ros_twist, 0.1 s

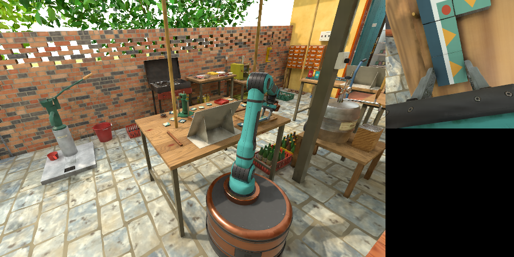R 299 -535 40, 1 30 -95, 100 -5 -1, 57. Base. Camera -573 795 697, 75 -48 -45, -55 -83 -5

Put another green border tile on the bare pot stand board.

twist: {linear: {x: -0.005, y: -0.002, z: -0.005}, angular: {x: 0.00, y: 0.00, z: 0.00}}
gripper: {position: 0.068}
cmd_vel: {linear: {x: 0.000, y: 0.000}, angular: {z: 0.00}}
